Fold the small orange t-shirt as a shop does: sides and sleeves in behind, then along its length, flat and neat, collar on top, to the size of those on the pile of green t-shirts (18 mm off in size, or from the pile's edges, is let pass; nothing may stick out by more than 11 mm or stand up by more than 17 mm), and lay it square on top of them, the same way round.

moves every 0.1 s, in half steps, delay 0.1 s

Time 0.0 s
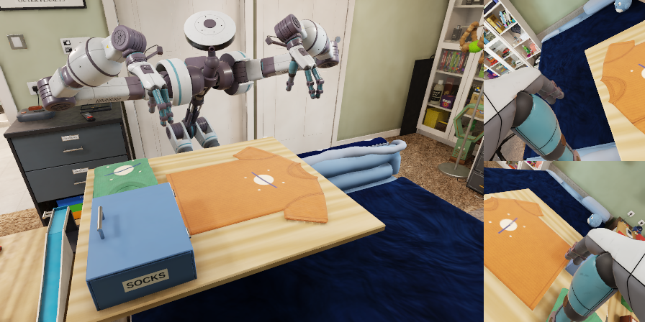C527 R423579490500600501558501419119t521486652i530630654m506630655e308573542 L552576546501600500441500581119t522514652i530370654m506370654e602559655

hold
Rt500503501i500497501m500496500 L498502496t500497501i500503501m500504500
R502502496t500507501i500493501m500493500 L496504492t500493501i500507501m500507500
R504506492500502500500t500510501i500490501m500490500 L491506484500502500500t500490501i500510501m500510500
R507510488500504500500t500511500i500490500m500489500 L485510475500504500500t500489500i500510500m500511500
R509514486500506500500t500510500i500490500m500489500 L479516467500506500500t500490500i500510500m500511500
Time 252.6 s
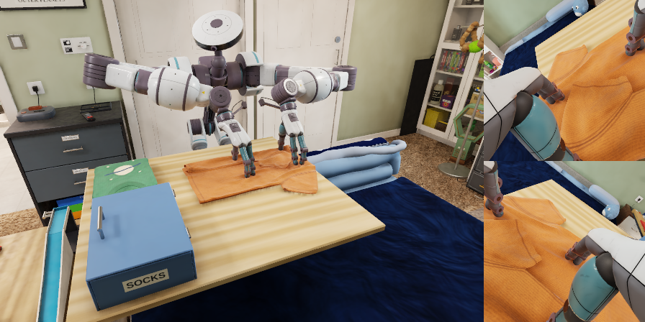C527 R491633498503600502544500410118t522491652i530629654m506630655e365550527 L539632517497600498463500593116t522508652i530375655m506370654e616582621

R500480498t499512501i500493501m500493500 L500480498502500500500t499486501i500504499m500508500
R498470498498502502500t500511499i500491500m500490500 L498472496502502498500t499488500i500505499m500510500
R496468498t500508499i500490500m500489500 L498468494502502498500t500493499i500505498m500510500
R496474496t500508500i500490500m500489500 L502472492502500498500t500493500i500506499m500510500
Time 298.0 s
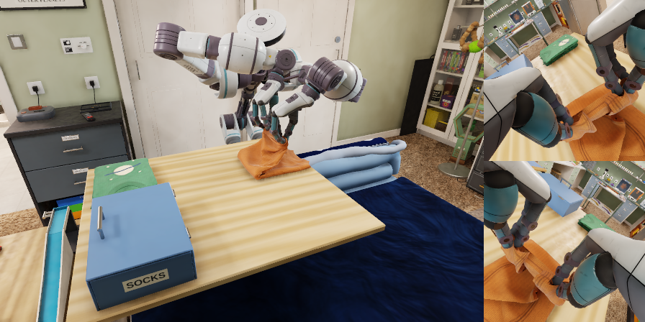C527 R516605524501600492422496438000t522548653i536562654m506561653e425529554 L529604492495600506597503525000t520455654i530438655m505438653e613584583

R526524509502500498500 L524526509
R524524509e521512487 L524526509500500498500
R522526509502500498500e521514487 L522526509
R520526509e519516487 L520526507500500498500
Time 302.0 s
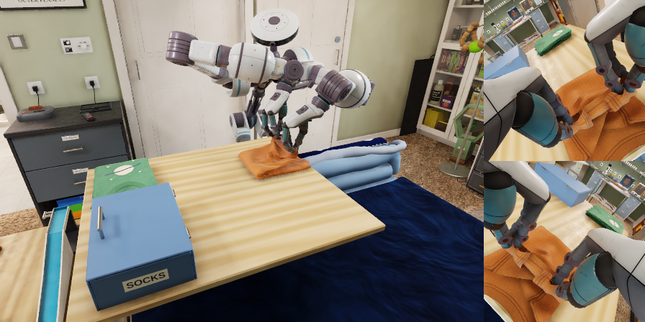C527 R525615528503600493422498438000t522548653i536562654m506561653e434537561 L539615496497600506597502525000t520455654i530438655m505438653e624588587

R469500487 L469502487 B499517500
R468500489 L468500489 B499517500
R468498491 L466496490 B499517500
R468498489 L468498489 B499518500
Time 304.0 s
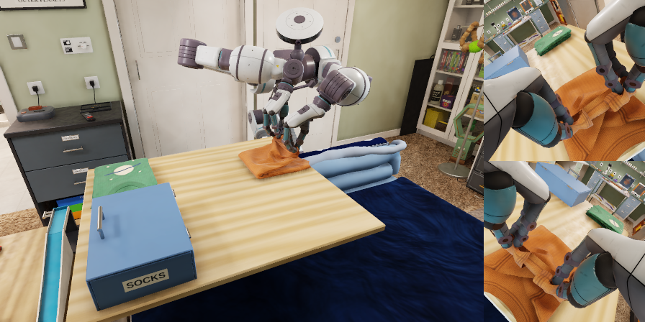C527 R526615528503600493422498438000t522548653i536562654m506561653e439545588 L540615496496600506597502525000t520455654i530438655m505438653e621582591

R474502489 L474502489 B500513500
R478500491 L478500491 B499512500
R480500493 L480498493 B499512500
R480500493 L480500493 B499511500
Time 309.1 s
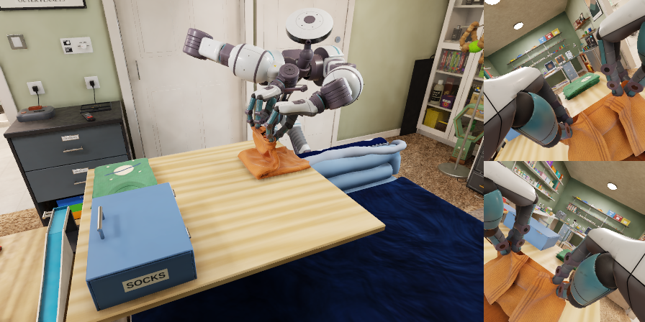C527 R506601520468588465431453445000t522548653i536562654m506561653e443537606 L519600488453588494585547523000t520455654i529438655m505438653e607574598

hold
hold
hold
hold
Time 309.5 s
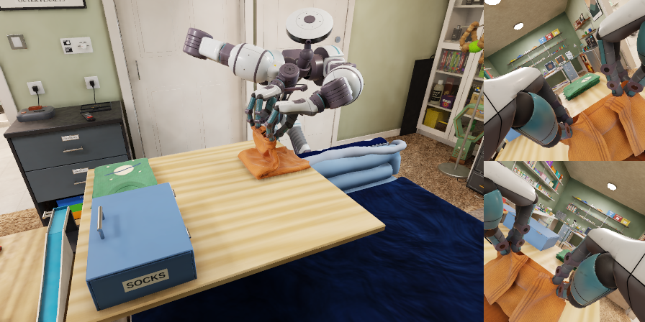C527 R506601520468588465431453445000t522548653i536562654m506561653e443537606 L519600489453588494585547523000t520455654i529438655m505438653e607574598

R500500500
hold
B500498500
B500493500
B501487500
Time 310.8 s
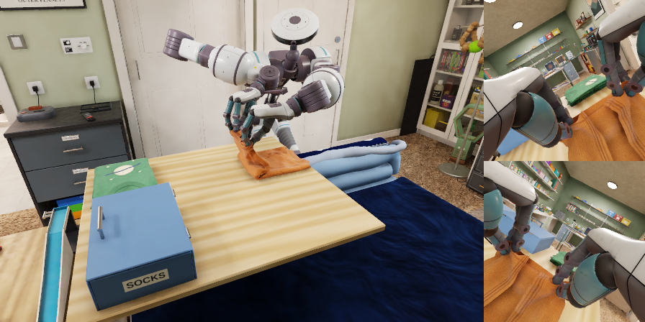C527 R483601511468588465431453445000t522548653i536562654m506561653e423537598 L497600479453588494585547522000t520455654i529438655m505438653e586574590

B501466500
B502469499
B502473500
B501478500
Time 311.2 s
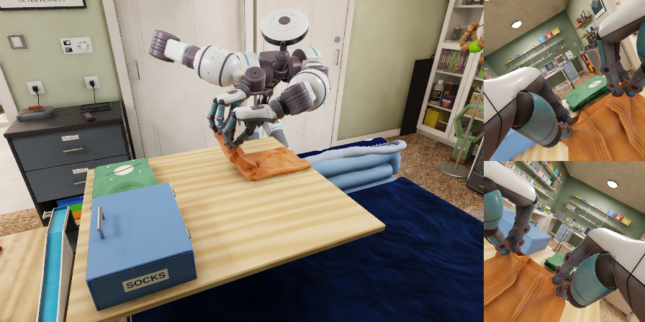C527 R470601506468588465431453445000t522548653i536562654m506561653e409537593 L484600474453588494585547522000t520455654i529438655m505438653e573574584

B500484500
B500489500
hold
hold
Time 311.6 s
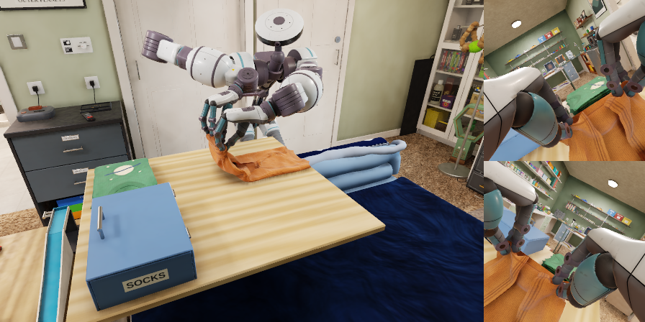C527 R464601504468588465431453445000t522548653i536562654m506561653e402537590 L478600472453588494585547522000t520455654i529438655m505438653e565574581

hold
hold
hold
hold
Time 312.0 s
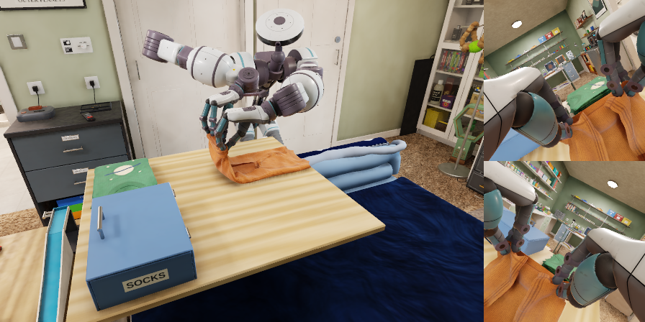C527 R465601504468588465431453445000t522548653i536562654m506561653e402537590 L479600472453588494585547523000t520455654i529438655m505438653e566574581

hold
hold
hold
B500503500
B500508500
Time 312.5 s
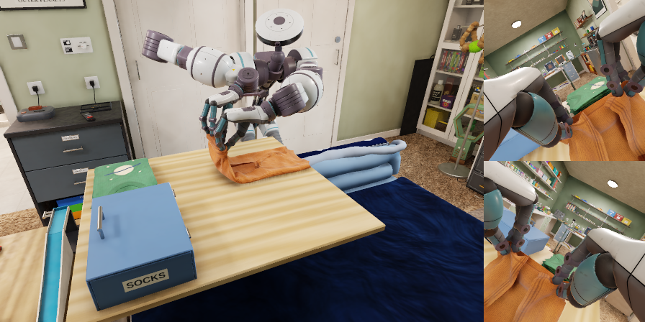C527 R464601504468588465431453445000t522548653i536562654m506561653e402537590 L478600472453588494585547523000t520455654i529438655m505438653e565574581

B499514500
B499520500
B499525500
B498529500
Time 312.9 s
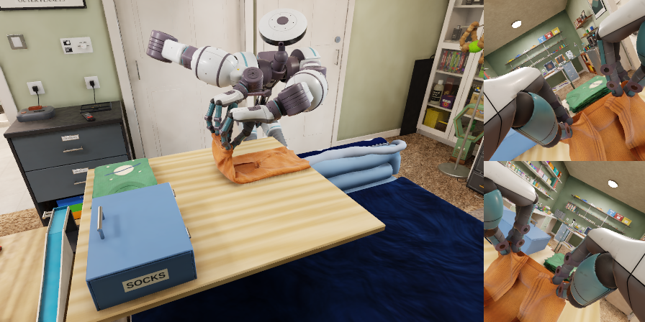C527 R470601506468588465431453445000t522548653i536562654m506561653e407537592 L484600475453588494585547522000t520455654i529438655m505438653e570574583

B498532500
B498535500
B498536500
B498537500
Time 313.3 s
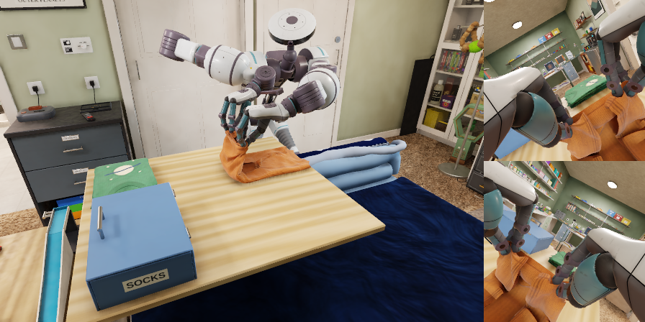C527 R483601511468588465431453445000t522548653i536562654m506561653e419537597 L497600480453588494585547522000t520455654i529438655m505438653e582574588

B498536501
L500500500 B498535500
B498532500
B499528500
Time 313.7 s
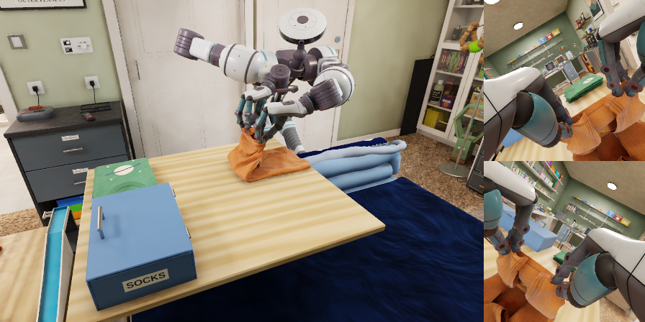C527 R498601517468588465431453445000t522548653i536562654m506561653e434537603 L512600486453588494585547523000t520455654i529438655m505438653e597574594

B499524500
B499519500
B499514500
B500507500
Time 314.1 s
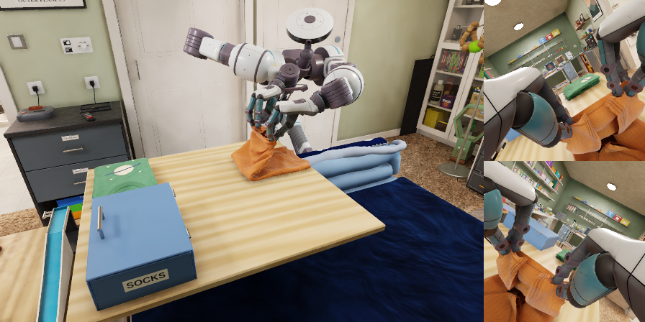C527 R507601521468588465431453445000t522548653i536562654m506561653e443537607 L521600489453588494585547523000t520455654i529438655m505438653e607574598

hold
hold
hold
hold
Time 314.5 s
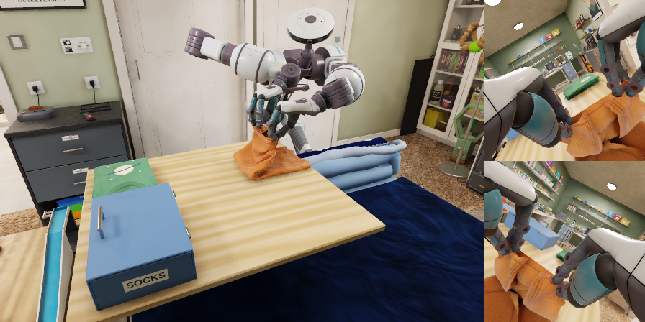C527 R507601521468588465431453445000t522548653i536562654m506561653e445537607 L521600489453588494585547523000t520455654i529438655m505438653e609574599

hold
hold
hold
hold
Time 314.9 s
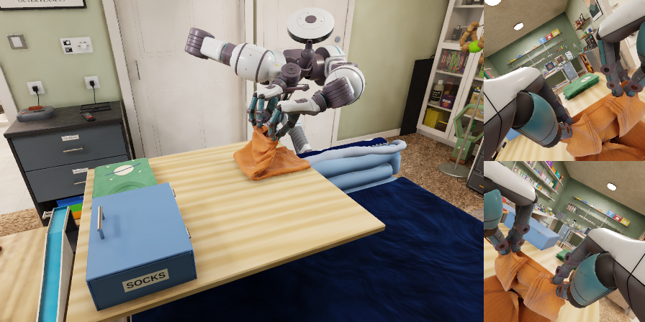C527 R507601521468588465431453445000t522548653i536562654m506561653e445537607 L521600490453588494585547523000t520455654i529438655m505438653e608574599

R504502500 L504502500500500498500
R510504502502500498500 L510504502
R518508505504500496500 L516508503502500496500
R522512505504500494500 L522514503504500494500
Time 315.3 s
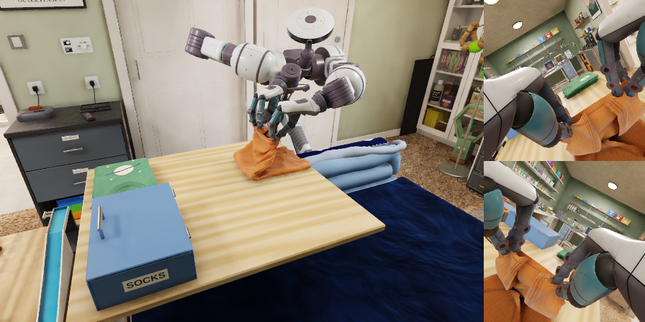C527 R508602522469589466431454444000t522548653i536562654m506561653e446537607 L522601490454589494586546522000t520455654i529438655m505438653e610574599

R522514505504500494500 L522516505502500492500e522508495
R522516505504500494500 L522518505502502492500e524510499
R522518507504500494500 L520516507502500494500e526508495
R520520507506500492500 L520518507502500492500e528506497
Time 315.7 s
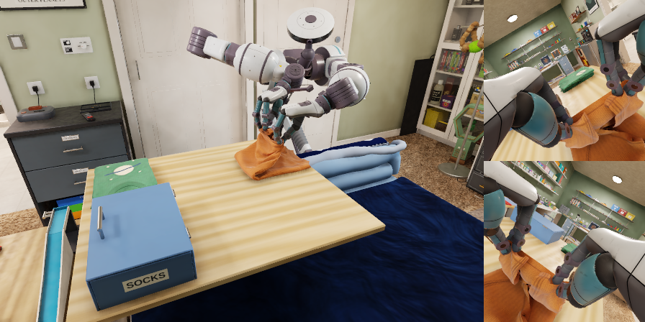C527 R513605523472591469429459443000t522548653i536562654m506561653e448536605 L527605491459591496588541523000t520455654i529438655m505438653e614575598

R520516507504500492500 L518514507502500492500
R518522509504500494500 L518524509502500492500
R516520507504500494500 L516520507502500494500
R516520505504500494500 L516522507502500494500
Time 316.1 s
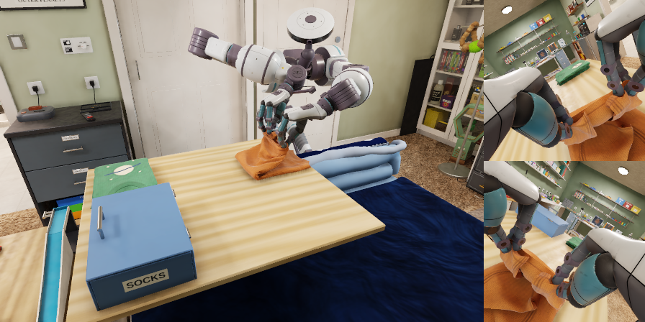C527 R518609525477593472427464442000t522548653i536562654m506561653e450537603 L531609492464593497590536524000t520455654i529438655m505438653e620576598

R512518505504500496500 L512518505502500494500
R508512502 L508510502
R504506502502500498500 L502504502
L502502502
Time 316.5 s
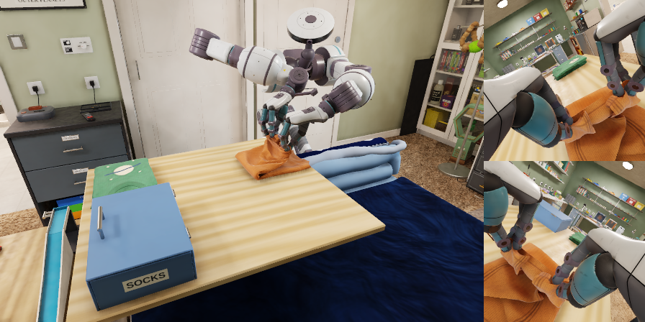C527 R520613525479594474426467441000t522548653i536562654m506561653e451537601 L533612493467594498591533524000t520455654i529438655m505438653e623577597

hold
L500500500
hold
hold
R502504500 L502504500500500498500
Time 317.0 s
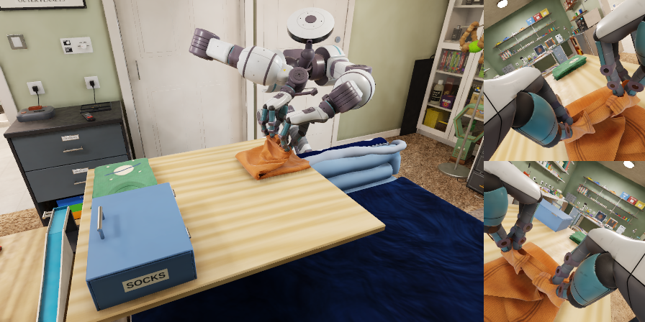C527 R520613526479594475426468441000t522548653i536562654m506561653e451537601 L534612494467594499591533524000t520455654i529438655m505438653e624577597

R504508500500500498500 L504508502
R508514502502500496500 L508514502500500496500
R510518504 L512520503502500494500
R512522505504498496500 L512522505502502494500
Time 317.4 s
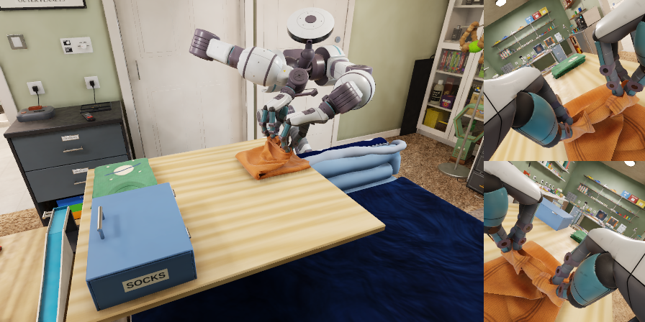C527 R521614526480595475426469441000t522548653i536562654m506561653e451538600 L534614494468595499592531524000t520455654i529438655m505438653e625577597

R512524505504498496500 L512522505502502494500
R510524504504500494500 L512522503500500494500
R510522504502500494500 L512522503500500494500
R512522505502500496500 L512524503502500494500
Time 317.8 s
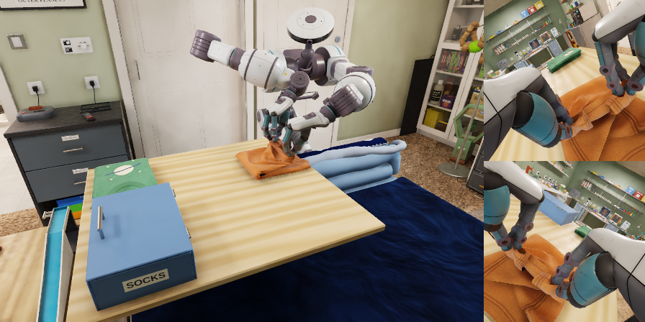C527 R523619527483596478425473439000t522548653i536562654m506561653e453539599 L537619495472596500593527524000t520455654i529438655m505438653e626579597

R512524505504500496500 L510522504502500494500
R510524502504500494500 L510522504502500494500
R510522502 L512522503500500494500
R508518502502500496500 L508518502500500496500
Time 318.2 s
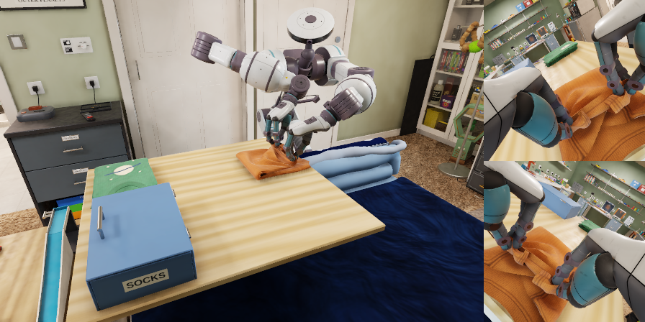C527 R526624528487597480424477439000t522548653i536562654m506561653e454540597 L540624495476597501594523525000t520455654i529438655m505438653e627580597

R506512502 L504512502
R502506502502500498500 L502506500
hold
hold
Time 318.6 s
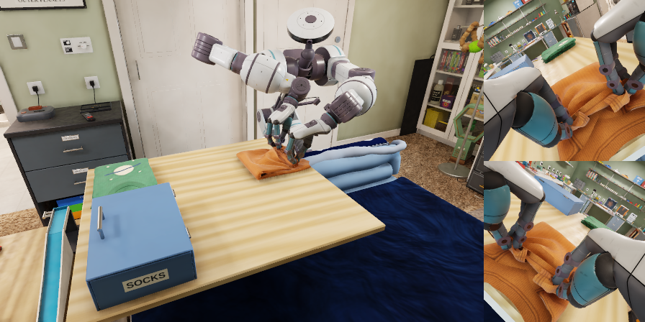C527 R527627528488597481424479439000t522548653i536562654m506561653e454541596 L541626496478598501595521525000t520455654i529438655m505438653e628581597

hold
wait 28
L502500500500500498500t505469488
R502500502502500498500t502517493i493492496m500500498 L504502502502500496500t504479492i500511495m501499498
R504500502504500496500t500496499i495508500m500516501 L504500502502500494500t502501498i501490500m501487500
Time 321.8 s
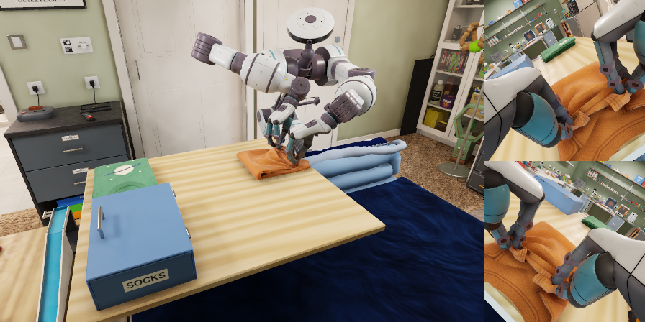C527 R527627528489598481424479439000t522548653i536562654m506561653e454541596 L541626496479598502595520525000t520455654i529438655m505438653e628581597

R504500502504500494500t500479501i496524501m500524502 L504500502502500494500t502518500i501477501m500473502
R504500504504500494500t502474501i498523500m500527501 L504500502500500494500t501524501i500473500m500476502
R504500504504500496500i498519499m500515500 L506500502500500492500t500520501m500483501
R506500502504500496500t500492500i499510499m500508500 L506500500502500492500t500508500i500491499m500494500
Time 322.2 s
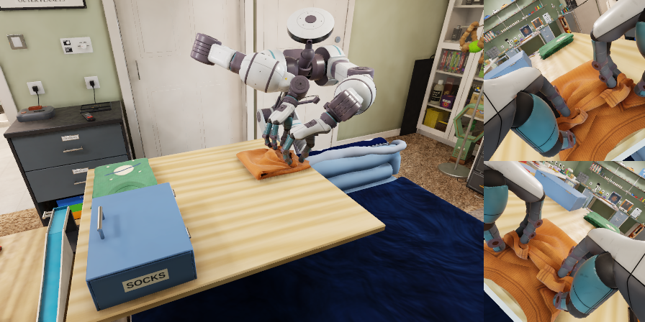C527 R528627529492598484423484438037t521528653i530585655m506587654e453542597 L542627496483598503596516525038t521472653i530414655m506412655e627580597

R506500502504500494500i500505500 L506500500502500494500
R504502504504500494500 L504502502502500494500
R504500504504500496500t500501500 L506500502502500494500t500499500
R504500504504500496500 L506500502502500494500
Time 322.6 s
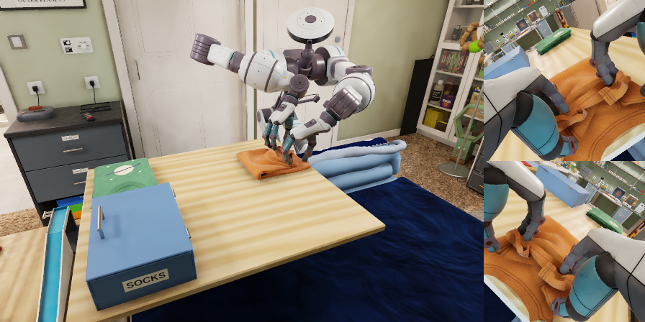C527 R529627530496599487423489438047t521524653i530592654m506591655e452542597 L544627497488599504596511525047t521476653i530409654m506408655e625578597

R504500504504500494500i500499500 L506500500500498494500
R504500504504500494500 L504500502500500494500
R504500502504500496500 L504500502502500494500
R506500502504500496500 L506500502502500492500
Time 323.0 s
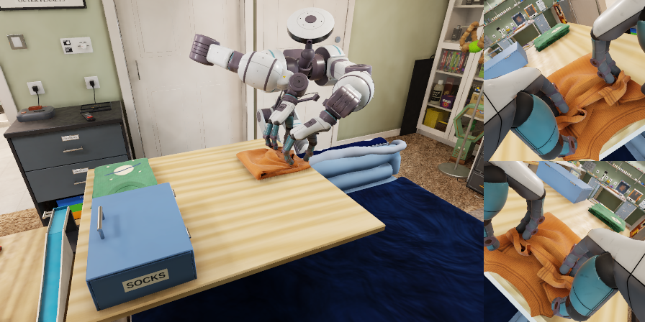C527 R530627531499600490422493437046t521525653i530591654m506591655e451543598 L545627497492600505596507525046t521475653i530409654m506408655e625577597

R506500504504500494500
L504500500500500494500
R502500502502500496500 L504500500
L502500502502500496500
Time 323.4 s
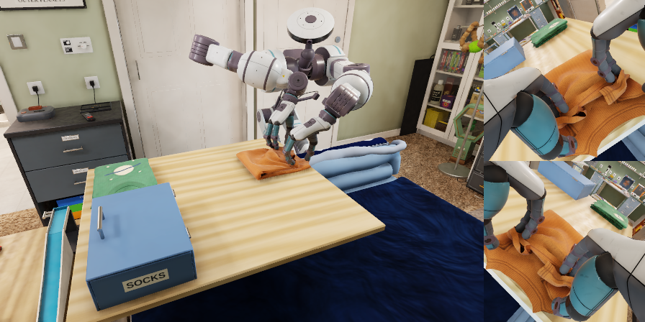C527 R531627532502600493422497437046t521525653i530591654m506591655e451543598 L546627497496600506597502526046t521475653i530409654m506408655e623576598

hold
L500500500500500500500
hold
hold
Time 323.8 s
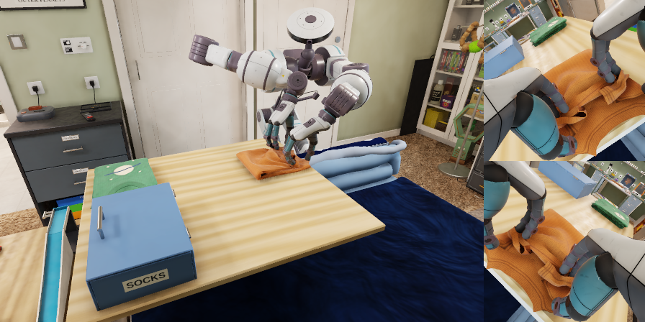C527 R532627532503600493422498437046t521525653i530591654m506591655e450543599 L547627498497600506597501526046t521475653i530409654m506408655e622575598

hold
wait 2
L498500500
hold
hold
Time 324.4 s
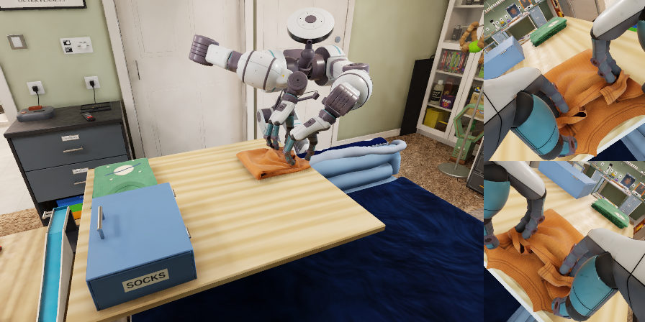C527 R532627532503600493422498437046t521525653i530591654m506591655e450543599 L546627498497600506597501526046t521475653i530409654m506408655e622575598

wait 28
R504500502 L504500502
R506502502 L508500502500500498500
R512502505502498498500 L512500505
R514500505504498498500 L512500507500500498500
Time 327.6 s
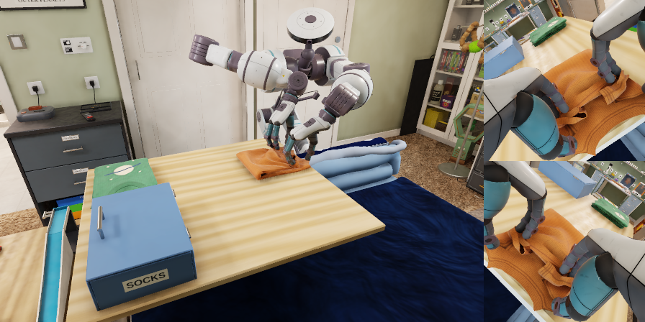C527 R532627532503600493422498437046t521525653i530591654m506591655e451543598 L547627498497600506597501526046t521475653i530409654m506408655e623575598

R516500505504500498500 L514502509498500498500
R516500505e510502490 L516502509498500496500
R516502505502500498500 L518502507
R516502505504500498500 L514500507500500498500
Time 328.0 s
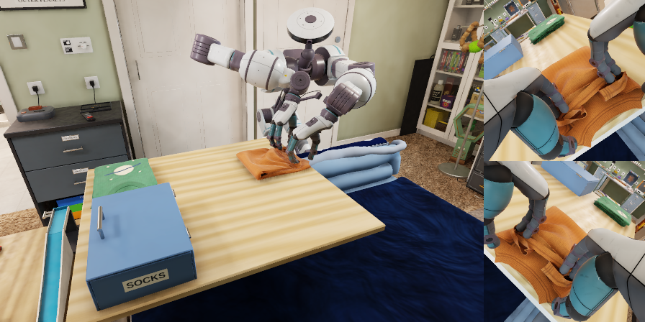C527 R535627533504600496422500437046t521525653i530591654m506591655e453543597 L550627499500600505597499526046t521475653i530409654m506408655e629574598

R516502507 L516500507500500498500e526508501
R516502507 L516500509
R518502507500500498500 L516502509500500498500
R518500505 L516500509498500498500
